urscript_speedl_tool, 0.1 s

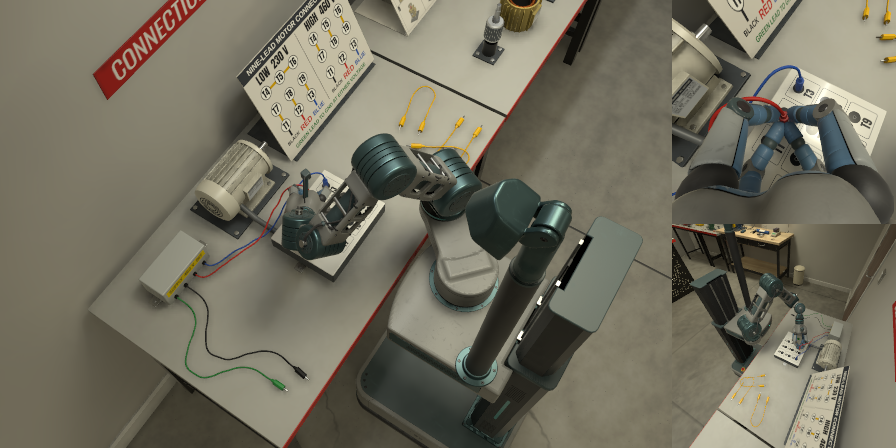R -126 1450 806, 4 74 67, 67 48 -57, 9, tips 0 -18 156, 18 0 156, 0 9 152, -9 0 152. Base. Camera 1539, -4 89 46, 100 5 0

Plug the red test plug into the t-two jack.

speedl(in_tool([0.031, -0.019, 0.067, 0.00, 0.00, 0.00]), a=5)
rq_move(255)
set_thumb([0.000, 0.000, 0.000])
set_index([0.000, 0.000, 0.000])
set_middle([0.000, 0.000, 0.000])
set_ring([0.000, 0.000, 0.000])
set_base([0.000, 0.000, 0.00])
